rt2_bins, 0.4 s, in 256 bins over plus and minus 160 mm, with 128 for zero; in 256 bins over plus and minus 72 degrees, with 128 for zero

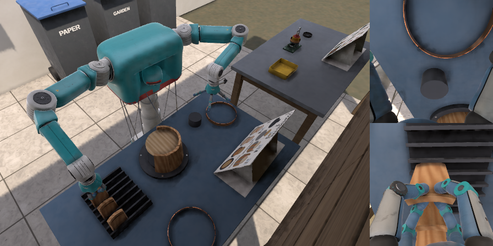R 425 -569 152, -9 -1 -100, 67 74 -7, 14, tips 0 -14 121, 15 0 121, 0 14 121, -14 0 121. L 354 217 125, 1 0 -100, 82 57 1, 126, tips 0 105 99, 104 0 100, 0 -104 100, -104 0 100. Base. Camera 972 -570 1067, -48 44 -76, 67 74 1

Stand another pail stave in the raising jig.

0 113 154 160 127 128 128 254 128 128 128 128 128 128 128 128 128 128 128 128 128 128 128 128 128 128 0 128 128 128 128 128 128 128 128 128 128 128 128 128 128 128
